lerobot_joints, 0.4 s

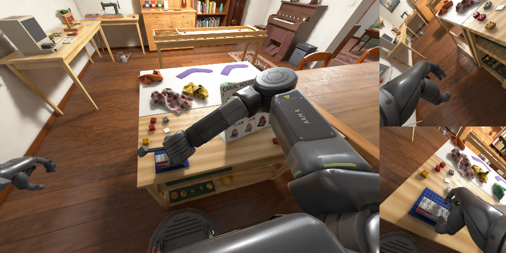R joints 96 20 -112 125 -133 79 -63, 374 -3 90, -6 9 -99, 100 0 -6, 22, tips 17 21 106, 17 71 107, 6 45 65, -10 42 58, -22 41 52. L joints 65 103 -77 124 71 -41 26, 361 430 131, 0 0 -100, -100 9 0, 42, tips 15 -18 124, 24 -75 125, 7 -75 126, -10 -41 66, -21 -39 60. Torso joints 278. Base. Head -13 46. Camera 95 -16 586, 64 -16 -75, -23 -97 1
{"right_j1.pos": 96.3, "right_j2.pos": 20.0, "right_j3.pos": -111.6, "right_j4.pos": 124.7, "right_j5.pos": -133.4, "right_j6.pos": 79.0, "right_j7.pos": -63.2, "right_grip.pos": 23, "right_thumb_x.pos": 16.9, "right_thumb_y.pos": 21.1, "right_thumb_z.pos": 106.0, "right_index_x.pos": 17.1, "right_index_y.pos": 71.4, "right_index_z.pos": 107.5, "right_middle_x.pos": 6.0, "right_middle_y.pos": 44.7, "right_middle_z.pos": 64.9, "right_ring_x.pos": -9.6, "right_ring_y.pos": 41.6, "right_ring_z.pos": 57.9, "right_little_x.pos": -21.8, "right_little_y.pos": 41.1, "right_little_z.pos": 52.4, "left_j1.pos": 65.5, "left_j2.pos": 102.7, "left_j3.pos": -76.9, "left_j4.pos": 124.0, "left_j5.pos": 71.5, "left_j6.pos": -40.5, "left_j7.pos": 25.8, "left_grip.pos": 44, "left_thumb_x.pos": 14.7, "left_thumb_y.pos": -17.9, "left_thumb_z.pos": 124.3, "left_index_x.pos": 24.1, "left_index_y.pos": -74.8, "left_index_z.pos": 125.1, "left_middle_x.pos": 6.6, "left_middle_y.pos": -75.1, "left_middle_z.pos": 125.6, "left_ring_x.pos": -9.6, "left_ring_y.pos": -40.6, "left_ring_z.pos": 66.0, "left_little_x.pos": -21.0, "left_little_y.pos": -39.4, "left_little_z.pos": 59.7, "t1.pos": 278.4, "forward.pos": 0.0, "left.pos": 0.0, "turn_left.pos": 0.0, "pan.pos": -13.4, "tilt.pos": 46.0}

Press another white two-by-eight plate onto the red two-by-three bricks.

{"right_j1.pos": 98.2, "right_j2.pos": 20.7, "right_j3.pos": -110.0, "right_j4.pos": 125.7, "right_j5.pos": -130.8, "right_j6.pos": 79.6, "right_j7.pos": -64.1, "right_grip.pos": 30, "right_thumb_x.pos": 16.2, "right_thumb_y.pos": 16.5, "right_thumb_z.pos": 107.0, "right_index_x.pos": 16.3, "right_index_y.pos": 76.8, "right_index_z.pos": 107.4, "right_middle_x.pos": 6.0, "right_middle_y.pos": 43.2, "right_middle_z.pos": 73.4, "right_ring_x.pos": -9.6, "right_ring_y.pos": 40.7, "right_ring_z.pos": 63.0, "right_little_x.pos": -21.8, "right_little_y.pos": 40.4, "right_little_z.pos": 56.2, "left_j1.pos": 65.5, "left_j2.pos": 102.7, "left_j3.pos": -77.0, "left_j4.pos": 124.0, "left_j5.pos": 71.4, "left_j6.pos": -40.5, "left_j7.pos": 25.8, "left_grip.pos": 44, "left_thumb_x.pos": 14.7, "left_thumb_y.pos": -17.7, "left_thumb_z.pos": 124.3, "left_index_x.pos": 24.1, "left_index_y.pos": -75.4, "left_index_z.pos": 125.1, "left_middle_x.pos": 6.6, "left_middle_y.pos": -75.0, "left_middle_z.pos": 125.6, "left_ring_x.pos": -9.6, "left_ring_y.pos": -40.5, "left_ring_z.pos": 65.7, "left_little_x.pos": -21.2, "left_little_y.pos": -39.5, "left_little_z.pos": 59.5, "t1.pos": 278.4, "forward.pos": 0.0, "left.pos": -0.2, "turn_left.pos": 0.0, "pan.pos": -13.5, "tilt.pos": 46.0}
